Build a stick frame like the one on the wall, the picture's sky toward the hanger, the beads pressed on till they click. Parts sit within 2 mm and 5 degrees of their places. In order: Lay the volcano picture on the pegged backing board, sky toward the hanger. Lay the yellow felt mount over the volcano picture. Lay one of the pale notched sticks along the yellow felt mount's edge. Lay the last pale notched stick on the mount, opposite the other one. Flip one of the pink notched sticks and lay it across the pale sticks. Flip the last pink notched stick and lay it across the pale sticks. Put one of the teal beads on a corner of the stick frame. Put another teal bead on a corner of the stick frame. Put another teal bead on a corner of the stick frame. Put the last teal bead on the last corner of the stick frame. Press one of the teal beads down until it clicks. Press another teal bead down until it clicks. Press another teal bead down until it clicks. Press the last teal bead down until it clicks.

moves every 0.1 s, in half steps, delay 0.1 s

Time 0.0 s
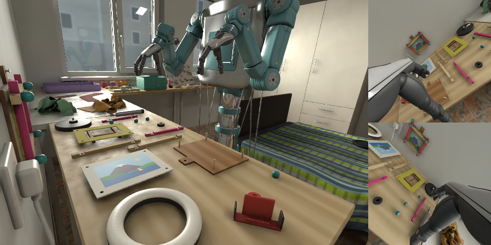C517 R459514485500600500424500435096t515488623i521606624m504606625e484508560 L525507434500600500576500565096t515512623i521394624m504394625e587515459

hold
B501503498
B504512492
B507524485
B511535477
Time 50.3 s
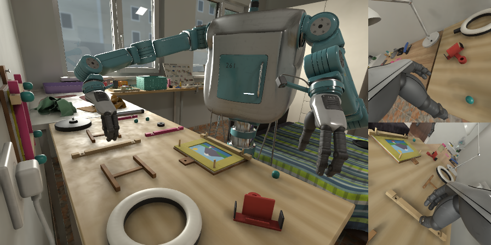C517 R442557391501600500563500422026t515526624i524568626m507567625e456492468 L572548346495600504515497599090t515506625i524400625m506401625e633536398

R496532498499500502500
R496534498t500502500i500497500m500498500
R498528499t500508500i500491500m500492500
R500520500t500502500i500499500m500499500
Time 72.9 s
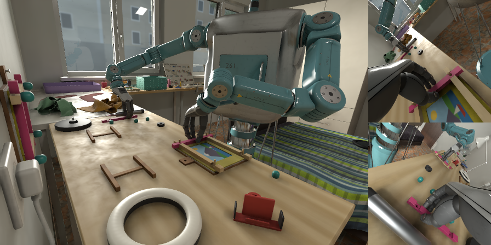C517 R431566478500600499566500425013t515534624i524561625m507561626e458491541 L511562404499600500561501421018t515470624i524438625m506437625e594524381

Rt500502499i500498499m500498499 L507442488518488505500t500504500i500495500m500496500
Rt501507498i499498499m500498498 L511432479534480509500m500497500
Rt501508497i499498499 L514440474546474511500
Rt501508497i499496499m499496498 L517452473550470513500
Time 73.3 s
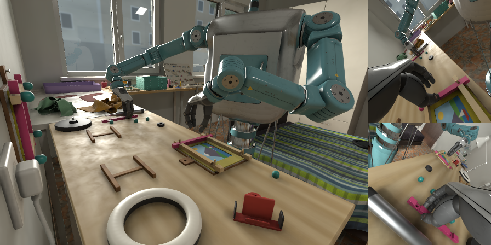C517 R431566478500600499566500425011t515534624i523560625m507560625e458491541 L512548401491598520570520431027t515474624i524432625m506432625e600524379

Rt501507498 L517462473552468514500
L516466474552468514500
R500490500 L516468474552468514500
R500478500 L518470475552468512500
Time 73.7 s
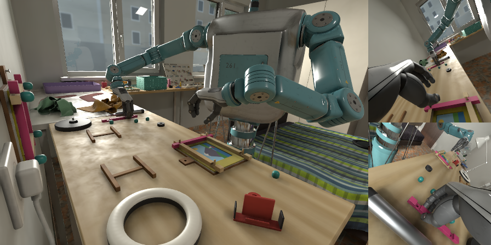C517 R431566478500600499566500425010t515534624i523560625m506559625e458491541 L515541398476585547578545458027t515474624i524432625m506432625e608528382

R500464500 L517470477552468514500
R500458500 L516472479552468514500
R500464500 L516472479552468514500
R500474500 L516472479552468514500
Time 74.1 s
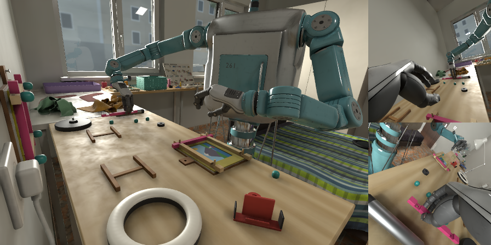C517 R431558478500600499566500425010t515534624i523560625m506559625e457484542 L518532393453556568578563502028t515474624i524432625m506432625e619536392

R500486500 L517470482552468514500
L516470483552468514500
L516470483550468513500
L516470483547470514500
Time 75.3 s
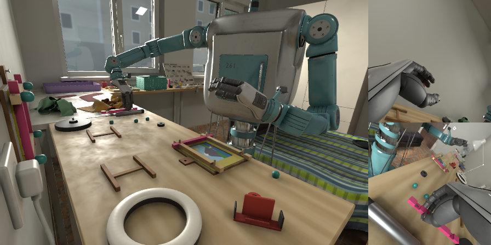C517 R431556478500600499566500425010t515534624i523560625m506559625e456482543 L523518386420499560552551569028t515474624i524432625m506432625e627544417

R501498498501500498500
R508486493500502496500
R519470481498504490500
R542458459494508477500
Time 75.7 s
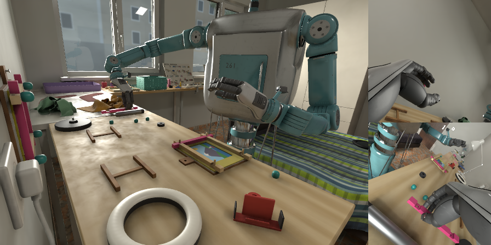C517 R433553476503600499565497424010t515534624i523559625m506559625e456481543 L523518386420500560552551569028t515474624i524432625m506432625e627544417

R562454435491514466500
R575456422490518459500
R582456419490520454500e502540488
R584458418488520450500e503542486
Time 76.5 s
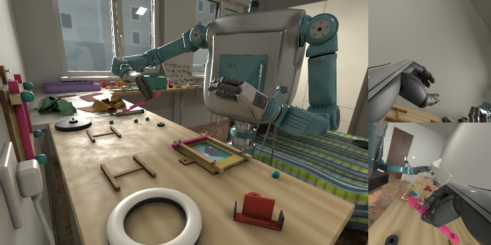C517 R468534443560577477526455415010t515534624i523560625m506559625e458498537 L523518386420500560552551569028t515474624i524432625m506432625e627544417

R584460418487522448500
R586460419487522448500e527564476
R586462419488522450500e531566471
R587462417488522450500e537572465
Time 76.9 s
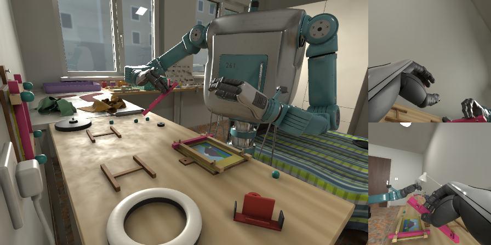C517 R487524425579548461494444417010t515534624i523560625m506559625e463512532 L523518386420500560552551569028t515474624i524432625m506432625e627544417

R589462418488522450500e546576456
R588464420489520453500e551576450
R584466423489520458500e560574443
R572470432492518464500
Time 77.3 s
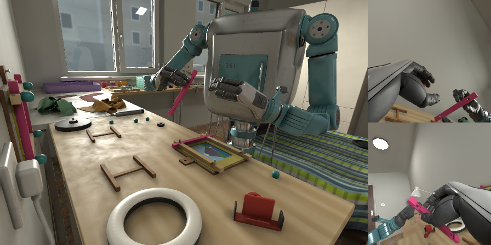C517 R505515407584516447463445425010t515534624i523560625m506559625e473527521 L523518386420500560552551569028t515474624i524432625m506432625e627544417

R559476445493514471500
R543484462495510479500
R530490473498506487500
R515494485498504495500
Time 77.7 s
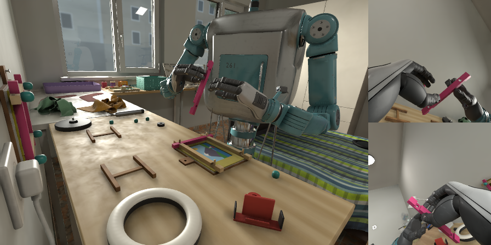C517 R515510398581500441449450430010t515534624i523560625m506559625e483536513 L523518386420500560552551569028t515474624i524432625m506432625e627544417

hold
hold
hold
L494500508503496499500
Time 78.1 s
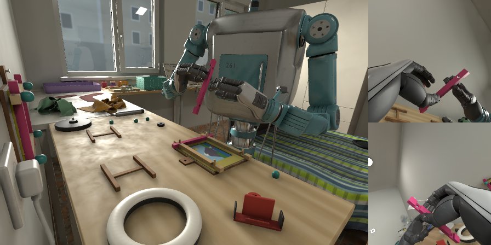C517 R516510398580500440448450431010t515534624i523560625m506559625e484536512 L523518386420500560552551569028t515474624i524432625m506432625e627544417

L484500517504494500500
L478500524505494503500
L474500523t500496500i500502500m500503500e490504510
Rt499507498i500495498m500497499 L477500517502498501500t500491500i500508500m500508500e497500496
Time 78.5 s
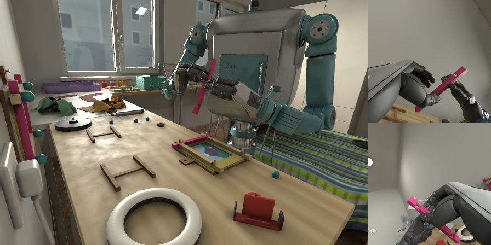C517 R516510398580500440448450431010t515534624i523560625m506559625e484536512 L519518390418497557549549572026t515474624i524432625m506432625e625545421

L484500512t500494500i500507500m500506500e501498489
Lt501495499i499502500m500502499e501500494
Lt501493498i499502499m500503499
R500500500 Lt501493498m500503499
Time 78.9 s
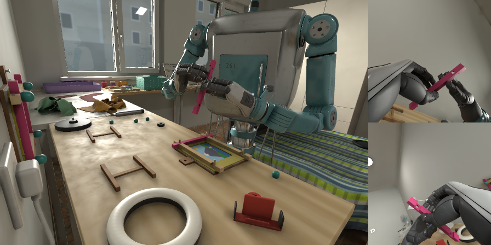C517 R516510398580500440448450431010t514534624i524559625m506560625e483536512 L517518391418497557548549573013t516465624i523438625m506438625e626545420

hold
L500500500
Li500502500m500503499
hold
Rt501507498i499496499
Lt500495499
Lm499504499
hold
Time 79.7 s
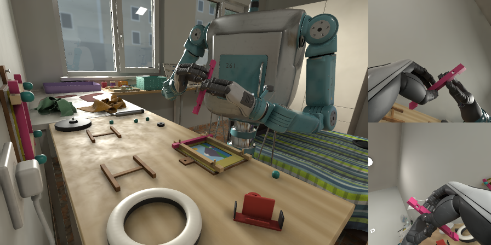C517 R516510398580500440448450431010t514534624i524559625m506560625e484536512 L517518391418497557548549573011t516465624i524439625m507438625e626545420

hold
Rt501506499i499497499m500498499
R499500502t500502500i500499500m500499500
Rt500499500i500501500m500501500
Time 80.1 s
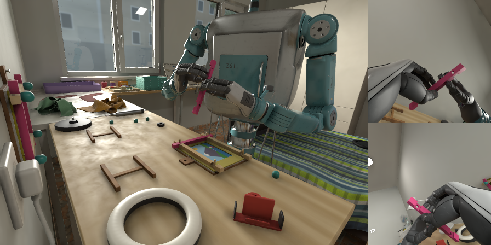C517 R516510398580500440448450431011t514534624i524559625m506560625e484536512 L517518391418497557549549573011t515465624i524439625m506439625e626545420

Rt500499500i500501500m500501500
R501500498t500498500i500502500m500502500
R500500500t500498500i500503500m500503500
R485500510t500494500i500506500m500506500
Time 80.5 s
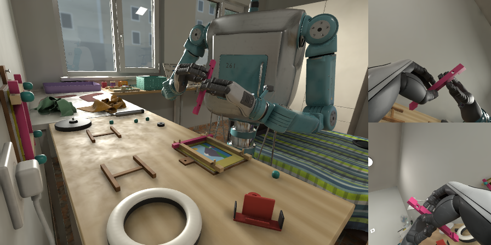C517 R516510398580500440448450431015t514532624i524561625m506562626e484536512 L517518391418497557549549573011t515465624i524439625m506439625e626545420

R464502526501500503500t501499500i500502500m500502500 L500500500498500499500
R438512544504500514500t501495500i500504500m500504500 L503506495490506497500t500494498i500503499
R416522555507502529500i500503500 L506514489480512494500
R404532560512502545500 L510524481468520492500
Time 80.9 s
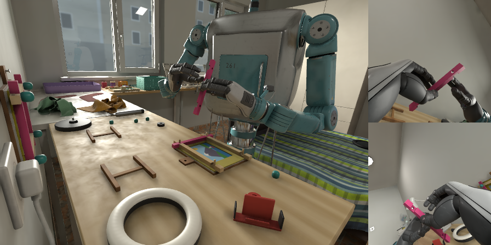C517 R506512404580506440451448430024t515528624i524566625m506566626e478531522 L517519390419501559551551569010t515464624i524439625m506439625e626544416

R402538561516500556500 L513530475456528488500
R401542558520498560500e431404556 L516532470449534484500
R402542556525498559500e435396549 L517532473446536482500
R404542557531498557500 L516532474443536483500
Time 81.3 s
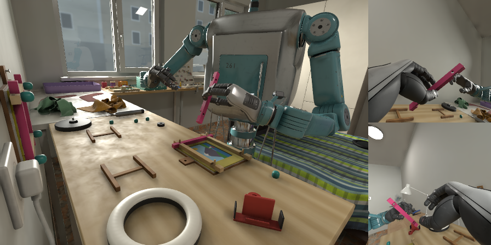C517 R488520415572539442471442424028t515526624i524568625m506568626e468518531 L520525387432524569565562543010t515465624i524439625m506439625e625540403

R404544557534500555500 L515532476445534484500
R405546556536502551500 L514530478445534484500
R403546555536504547500 L513530480446536482500
R405546556538506543500 L513530480444536482500
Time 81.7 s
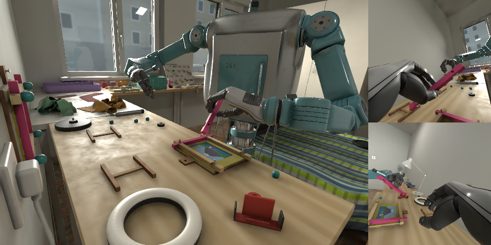C517 R464532429545579459494457410028t515525624i524568625m506568626e457492539 L524534381457563565579561493010t515465624i524439625m506439625e620529383

R402548556539510537500 L515532481443534483500
R402548556537514533500 L516532483445534484500
R405550556534518530500 L516534483446534482500
R406550554532522526500 L514534482448534483500
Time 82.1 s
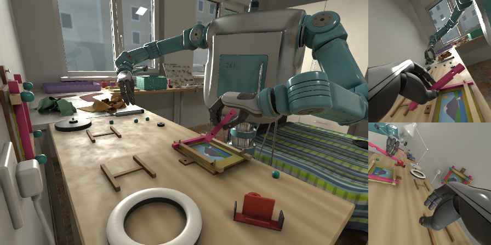C517 R442543442520596480494481402028t515525624i524568625m506568626e455483540 L529542376481589542578540452010t515464624i524439625m506439625e615521374

R411548552529526522500 L514536482449534484500
R424544545522524518500 L514536487455530487500
R441540534516518513500 L512534490464524490500
R464536521510512507500 L509532491476514494500
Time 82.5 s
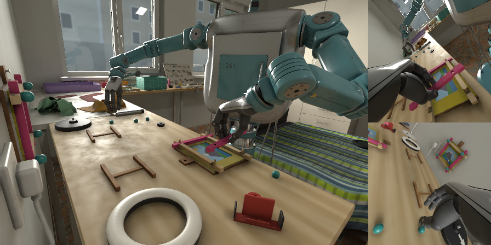C517 R424553453504600496479497402028t515525624i524568625m506568626e455484540 L532551372497599511567510426010t515464624i524439625m506439625e612517371

R482530508506506506500 L505528496487508495500
R495518502 L503518499
L500506500
hold
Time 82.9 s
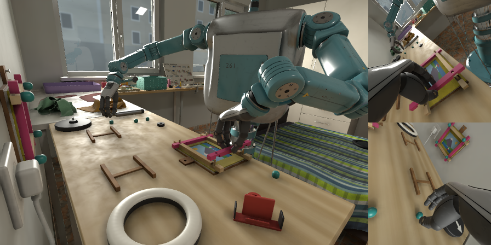C517 R420558455501600500476500403028t515525624i524568625m506568626e455487539 L533555371500600502563502422010t515464624i524439625m506439625e611517371

hold
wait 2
L500504500500502500500
L500510500
L499512502499504502500
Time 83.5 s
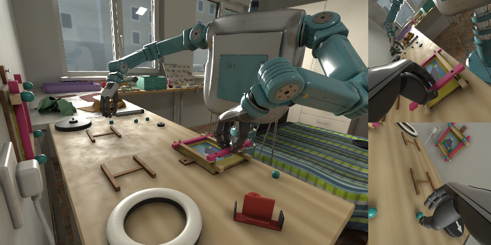C517 R420558455500600500476500403028t515525624i524568625m506568626e455487539 L533556370500600503562502422010t515464624i524439625m506439625e611517371

L499512502
L500512500500502500500
L500512500
L500512500
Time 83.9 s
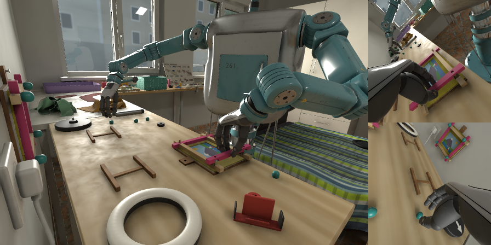C517 R420558455500600500476500403028t515525624i524568625m506568626e455487539 L533558371500600502561502420010t515464624i524439625m506439625e611518372

L500512500
L500512500
L500512500
L500512500
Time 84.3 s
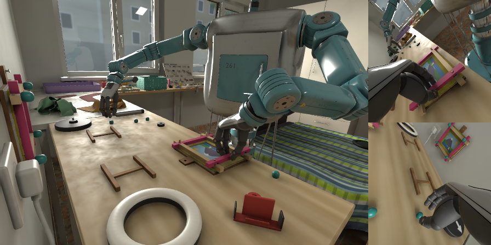C517 R420558455500600500476500403028t515525624i524568625m506568626e455487539 L533561371500600503561502420010t515464624i524439625m506439625e611519372

L500510500
hold
hold
hold
R499510502 L500502500t500496499i499502500m500503499
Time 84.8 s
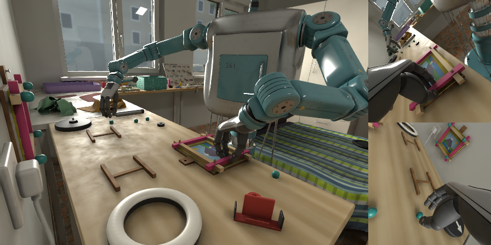C517 R420558455500600500476500403028t515525624i524568625m506568626e455487539 L533563371500600502561502421010t515464624i524439625m506439625e611519373

R497522501 Lt500499500i500501500m500501500
R497532501 Lt500501500i500499500m500499500
R497534501499502502500t500504500i500497500m500496500 Lt500501500i500498500m500498500
R499528502t500509500i500492500m500491500 L500498500t500502500i500497500m500498500
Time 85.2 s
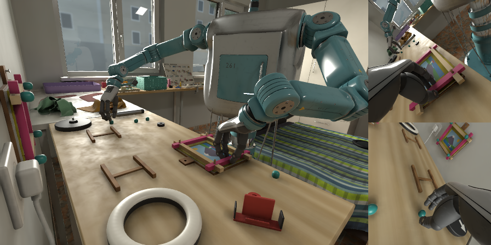C517 R420564455500600500475500403026t515526624i524567625m506567626e456490538 L533563371500600502561502421013t515466624i524438625m506438625e611519373

R499520502500500500500t501502500i500498500m500499500 L500494500t500503500i500497500m500497500
R500510500t501506498i500497499m500497498 L501480498t500504500m500497500
Rt500503500i500496500m500495500 L501464498t500504500i500498500
R500500500m500495500 L500446500t500503500
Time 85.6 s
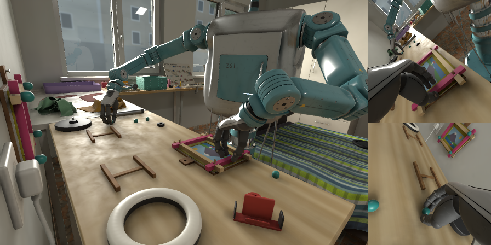C517 R420566455500600500475500403015t515532624i524563625m506562625e456492538 L533560371500600502561502421019t515469624i524435625m506435625e611519372

Ri500496500m500496500 L500438500t500502500
Rt500501499i500500499m500499499 L502448501t500502500
Rt501506498i499499499m500498499 L500466500
Rt501510497i499497499m500497498 L500484500
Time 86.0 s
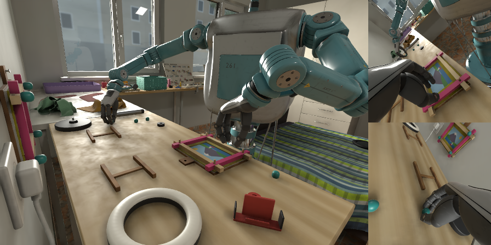C517 R420566455500600500475500403011t515533624i524560625m506559625e456492538 L533548371500600502561502421023t515472624i524434625m506434625e611515369

R500498500i499496499m500496498 L500494500
R500486500i499495499
R500472500
R500456500
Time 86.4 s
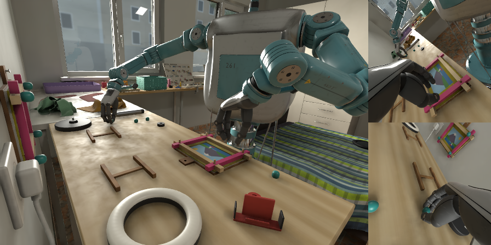C517 R420563455500600500475500403009t516535624i524560625m506558625e456490538 L533548371500600502561502421023t515473624i524434625m506434625e611515369

R500448500i499495498
R500454500
R500466500
R500482500
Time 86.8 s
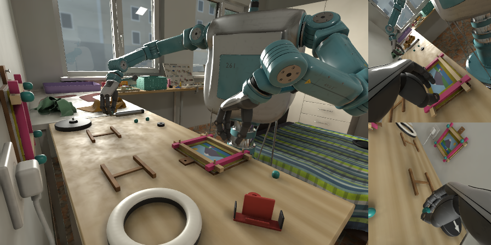C517 R420555455500600500475500403009t516535624i524560625m506558625e455485539 L533548371500600502561502421023t515473624i524434625m506434625e611515369

hold
hold
hold
B497507495
B493518487
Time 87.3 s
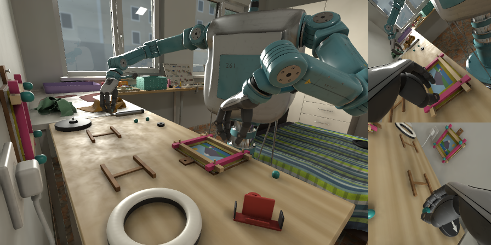C517 R420554456500600500475500403009t516535624i524560625m506558625e456484540 L533548371500600502560502420023t515473624i524434625m506434625e611515369

B489531478
B485542470
B482551463
B481556459
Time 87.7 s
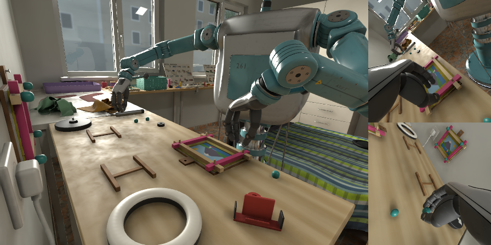C517 R436554464500600500467500406009t516535624i524560625m506558625e479484545 L541548369500600502553502415023t515473624i524434625m506434625e618515361

B480559458
B480557459
B482553462
B484546467
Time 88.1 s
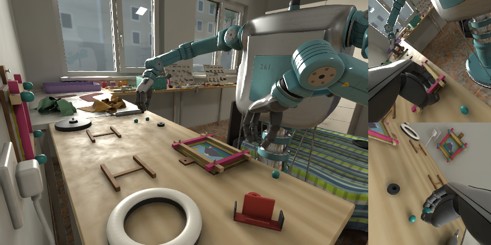C517 R460553473500600500455500411009t516535624i524560625m506558625e512484548 L553548366500600502542502409023t515473624i524434625m506434625e628515348

B487536474
B491524482
B496512491
hold
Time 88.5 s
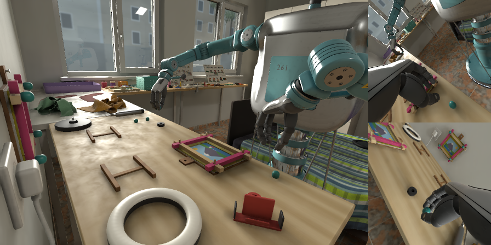C517 R472553476500600500450500413009t516535624i524560625m506558625e528484548 L558548364500600502537502407023t515473624i524434625m506434625e632515342

hold
hold
hold
hold
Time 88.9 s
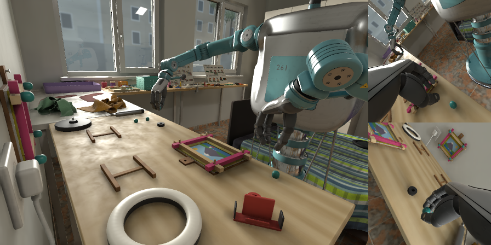C517 R471554476500600500450500413009t516535624i524560625m506558625e528484548 L558548364500600502537502407023t515473624i524434625m506434625e632515342

hold
R507500479500496500500
R516500454500492500500
R526500421500486500500
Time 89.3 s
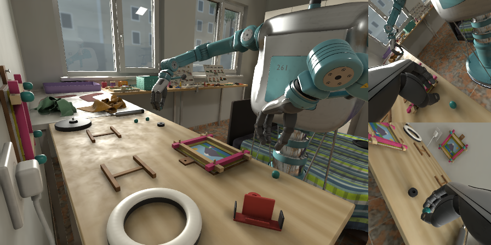C517 R472553473500600500452500412009t516535624i524560625m506558625e528485548 L558548364500600502537502407023t515473624i524434625m506434625e632515342

R534500398500480500500t500508497m500497499
R541500381500478500500
R542500375500476500500
R543500373500476500500
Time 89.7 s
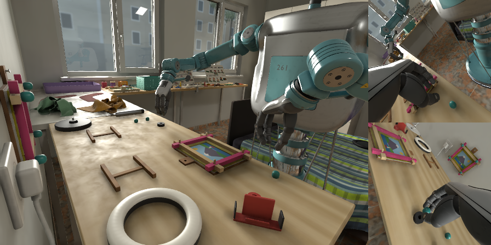C517 R481554448500600500467500406009t515535623i524560625m506559625e523502533 L558548364501600502537502407023t515473624i524434625m506434625e632515342

R543500373500476500500
R543500373498476499500
R543500373498476499500
R541500377500476500500
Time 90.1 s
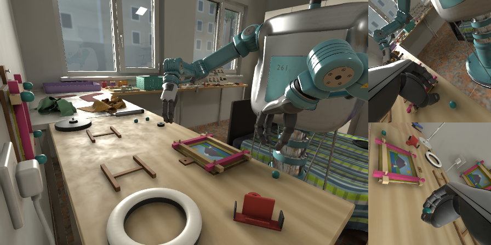C517 R490554421501600500484500401009t515535623i524560625m506559625e519512511 L558548364501600502537502407023t515473624i524434625m506434625e632515342

R541500381499476502500
R537502397499480502500
R528506418500484500500
R518510446500490500500
